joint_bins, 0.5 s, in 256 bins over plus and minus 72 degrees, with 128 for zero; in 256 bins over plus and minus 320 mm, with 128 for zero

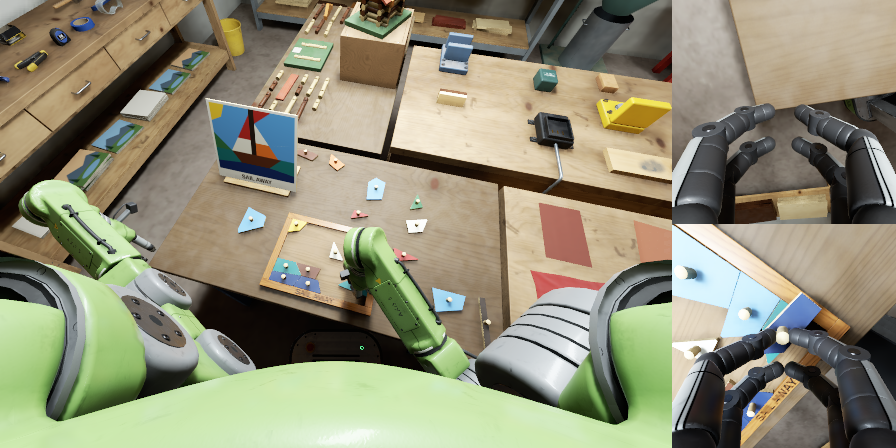R joints -34 -51 65 91 130 133 -36, 287 -60 75, 1 -1 -100, -94 -35 0, 9, tips 18 -13 146, 18 12 146, -18 8 144, -18 -8 144. L joints 52 -8 76 31 43 -124 56, 362 554 109, 0 0 -100, -43 -90 0, 17, tips 18 17 146, 18 -16 146, -18 -16 146, -18 16 146. Torso joints 814. Base. Head 0 62. Camera 95 2 781, 47 0 -88, 0 -100 0

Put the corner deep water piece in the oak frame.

111 131 123 129 129 127 141 0 128 128 128 128 128 128 128 128 128 128 128 128 128 128 128 128 128 128 128 35 128 128 128 128 128 128 128 128 128 128 128 128 128 128 128 128 128 128
